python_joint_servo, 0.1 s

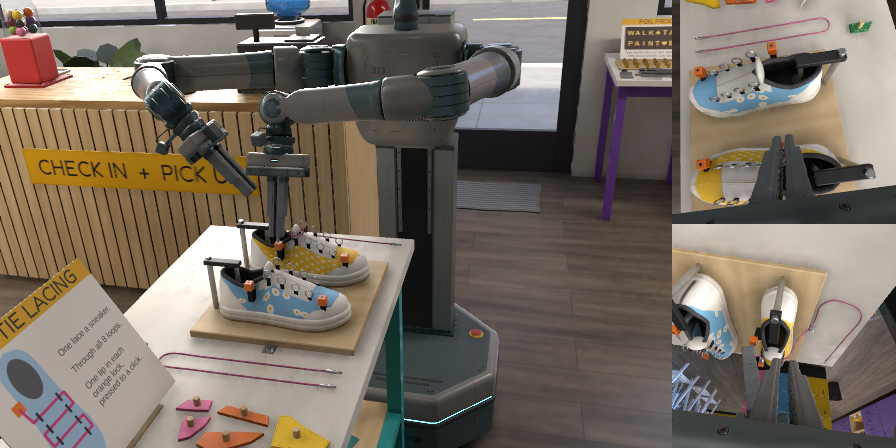R joints 98 68 -94 107 -53 67 -58, 543 -271 1030, 0 66 -75, -100 -1 0, 12. L joints 97 -8 -96 83 -103 85 -87, 612 -186 963, 34 0 -94, 1 -100 0, 5. Torso joints 677. Base. Camera 1765 306 1574, -86 -27 -43, -27 96 -6
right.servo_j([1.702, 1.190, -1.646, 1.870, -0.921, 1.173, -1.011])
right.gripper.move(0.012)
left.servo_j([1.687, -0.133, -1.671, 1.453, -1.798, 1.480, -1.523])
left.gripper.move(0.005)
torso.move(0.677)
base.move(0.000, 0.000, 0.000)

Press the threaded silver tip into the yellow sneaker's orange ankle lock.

right.servo_j([1.702, 1.189, -1.645, 1.867, -0.920, 1.175, -1.012])
left.servo_j([1.676, -0.135, -1.677, 1.447, -1.799, 1.472, -1.527])
left.gripper.move(0.000)
